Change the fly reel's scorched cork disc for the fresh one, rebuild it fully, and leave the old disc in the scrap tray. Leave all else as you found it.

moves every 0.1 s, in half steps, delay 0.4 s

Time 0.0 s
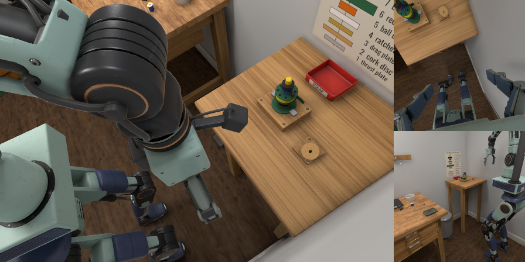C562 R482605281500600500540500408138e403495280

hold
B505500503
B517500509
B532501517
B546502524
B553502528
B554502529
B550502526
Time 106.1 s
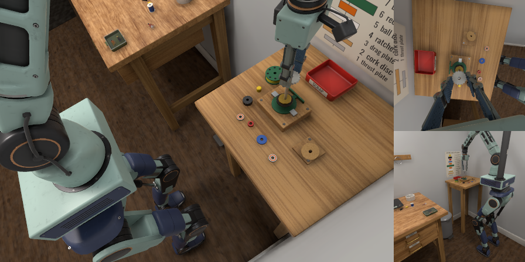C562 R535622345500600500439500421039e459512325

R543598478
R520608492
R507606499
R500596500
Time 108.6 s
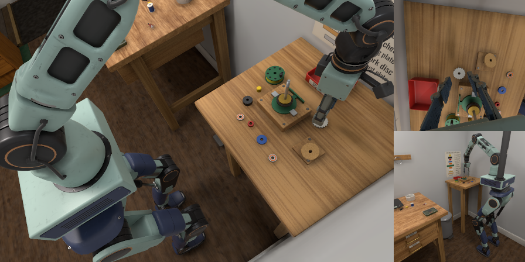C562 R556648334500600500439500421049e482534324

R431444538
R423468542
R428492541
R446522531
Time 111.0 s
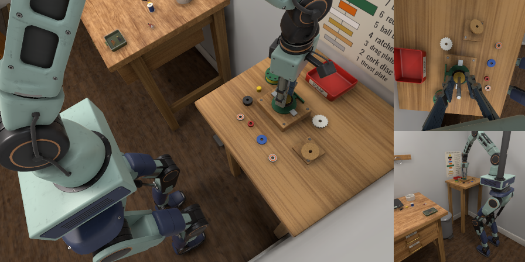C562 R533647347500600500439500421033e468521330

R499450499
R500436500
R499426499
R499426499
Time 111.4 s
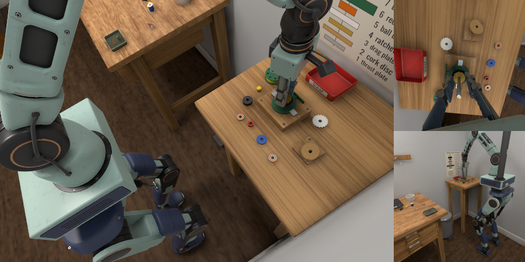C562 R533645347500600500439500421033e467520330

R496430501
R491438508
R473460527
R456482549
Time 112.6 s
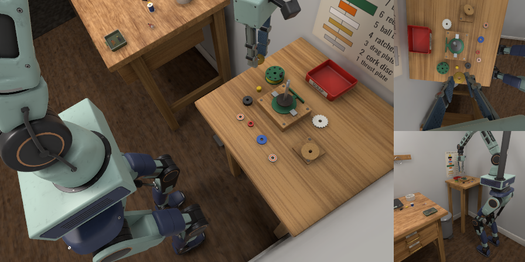C562 R515625365500600500439500421033e449508330

R500590500
R501572499
R500548500
R500528500
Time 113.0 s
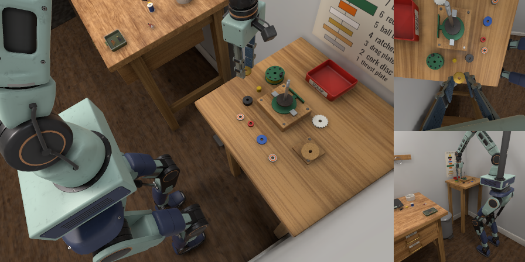C562 R509646372500600500439500421033e452514339

R499512499
hold
hold
R501502499500500500510
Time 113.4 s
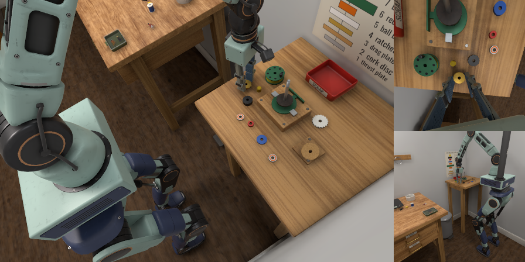C562 R509660372500600500439500421033e459522344

hold
hold
R500500500
R500492500
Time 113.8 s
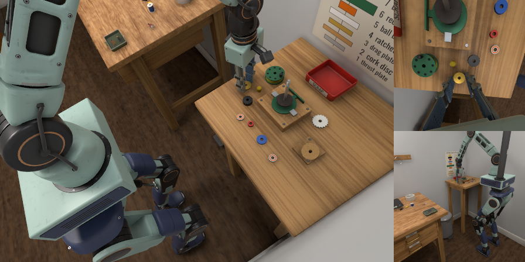C562 R509661372500600500439500421033e459523344

R500480500
R500456500
R500430500
R500408500
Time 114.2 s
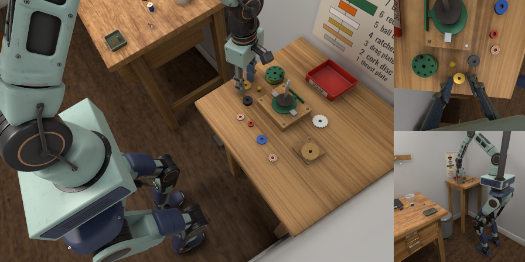C562 R509661372500600500439500421043e459523344

R503394497
R514394486499500501511
R530400470
R547420451
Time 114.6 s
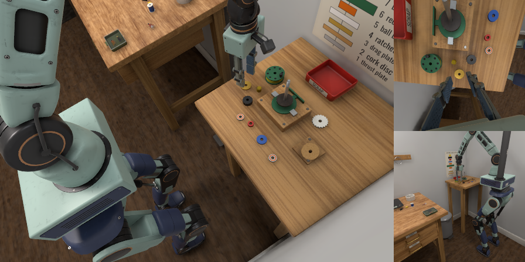C562 R509649371500600501439501421043e455518341

R564444434
R572472425
R574490424
R562508435
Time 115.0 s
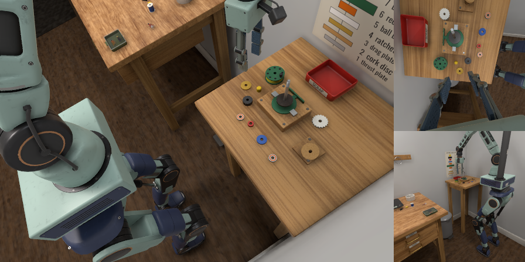C562 R513627367500600500439500421054e448509333

R545528452
R527554473
R513576490
R501588499
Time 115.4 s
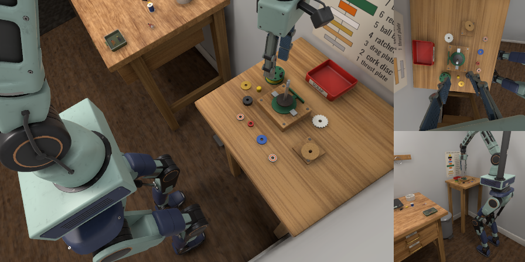C562 R528621351499600500439500421054e454509327

R499586501
R499572501
R500550500
R500526500
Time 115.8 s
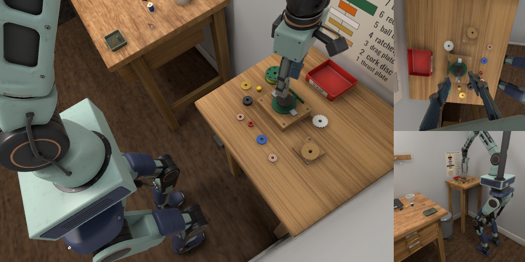C562 R534634346499600500439500421054e462515327

hold
hold
R500500500500500500485
hold
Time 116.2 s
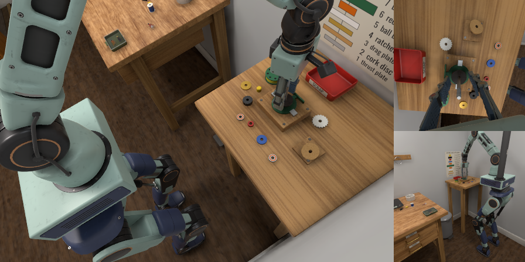C562 R533648346499600500439500421054e468521330

hold
R499500499
hold
R499500499500500500494
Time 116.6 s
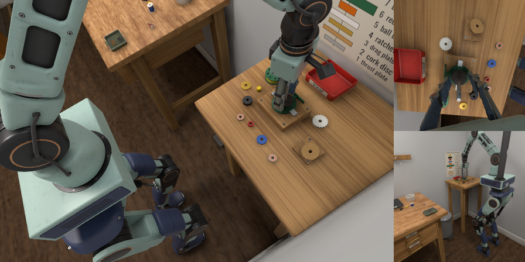C562 R533648346500600500439500421047e468521331

hold
hold
R499488499
R499472499
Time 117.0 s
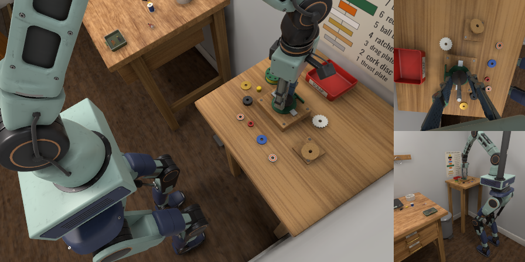C562 R534648347500600500439500421043e468521331

R499450499
R499434499
R499426499
R500426497
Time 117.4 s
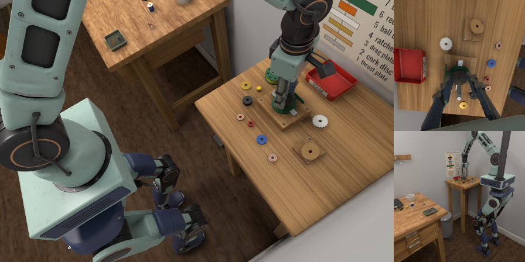C562 R534647347500600500439500421043e468521330

R501426499
R504432501499498501500
R523456514500492500500
R524486513500492500500
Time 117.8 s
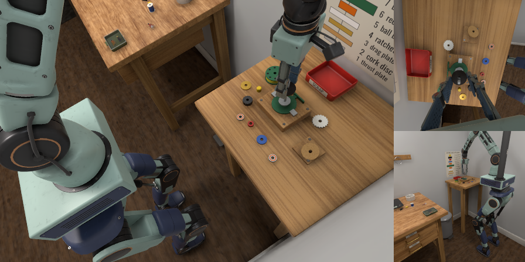C562 R533633347500600500439500421043e463515328

hold
R500500500
R499500499500500500517
R494506497500502500500
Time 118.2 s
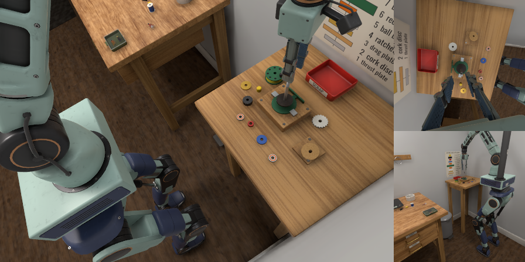C562 R536621348500600500442500419037e459512326

R489514494500504500500
R484530493500506500500
R486548494500506500500
R493566496
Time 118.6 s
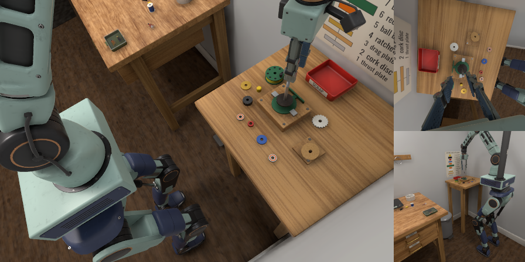C562 R537621348500600500442500418044e460513326

R496578499
R500576500
R500570500
R500550500
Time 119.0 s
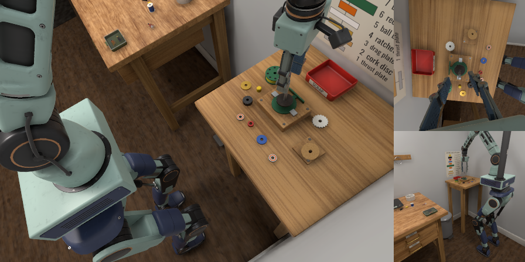C562 R534629347500600500439500421054e460513327

R500532500
R500514500
R500506500
hold
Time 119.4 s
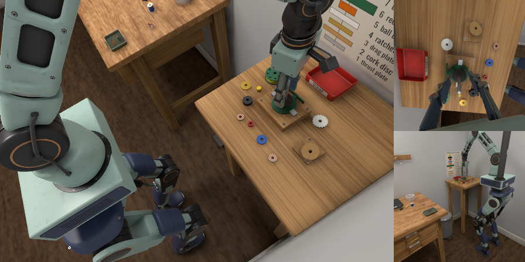C562 R534645347500600500439500421054e466519330

R500500500500500500484
hold
hold
hold
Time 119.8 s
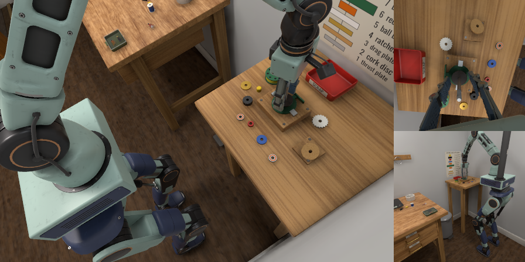C562 R534648347500600500439500421054e468521331

hold
R500500500500500500494
hold
hold
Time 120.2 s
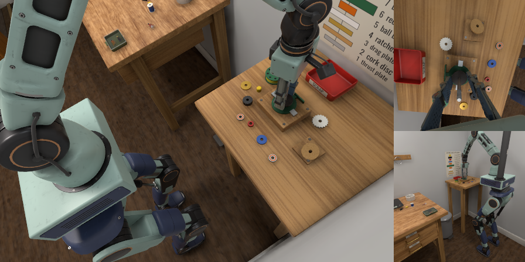C562 R534648347500600500439500421043e468521331

R500486500
R500472500
R500452500
R500436500
R500428500
R500428500
R501428501
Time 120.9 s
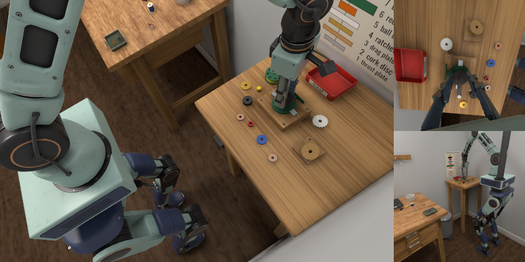C562 R534645347500600500439500421043e467520330

R506436503500498500500
R525454511500490500500
R547478524499482501500
R572494538499474501500
